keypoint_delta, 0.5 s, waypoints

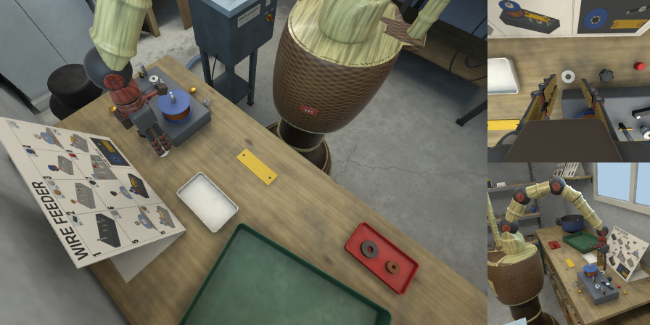R -254 607 364, 1 100 1, -72 0 70, 52. Camera 1438, 2 90 44, 100 -2 0

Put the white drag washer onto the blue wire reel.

R501518501494500500501500494
